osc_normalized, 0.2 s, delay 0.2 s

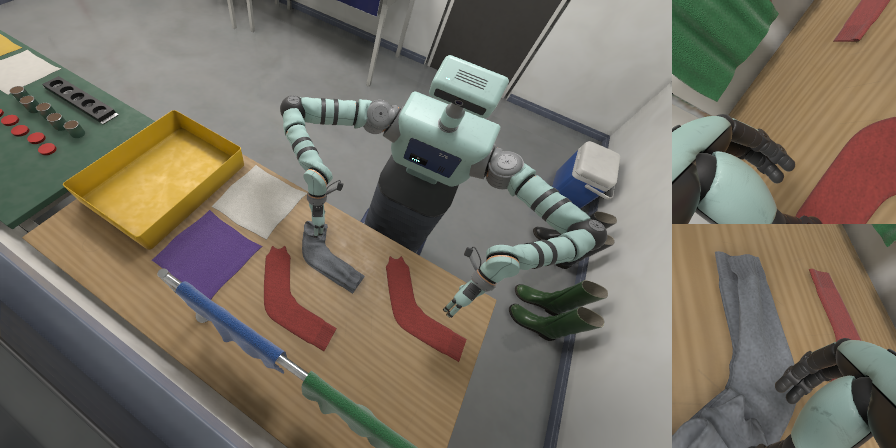R 496 -248 885, -15 -9 -99, 87 47 -17, 48, tips 13 9 105, 18 69 105, 3 70 105. L 565 245 952, 0 0 -100, -97 26 0, 40, tips 13 -13 104, 18 -66 106, 3 -66 106. Base. Camera 1013 -14 1832, -50 -16 -85, -46 88 10

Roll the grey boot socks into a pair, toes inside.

[0.000, 0.000, 0.000, 0.000, 0.000, 0.000, -0.22, 0.000, 0.000, 0.000, 0.000, 0.000, 0.000, 0.000, 0.000, 0.000, 0.000, 0.000, 0.000, 0.000, 0.000, 0.000, 0.00, 0.000, 0.000, 0.000, 0.000, 0.000, 0.000, 0.000, 0.000, 0.000, 0.000, 0.000, 0.000]
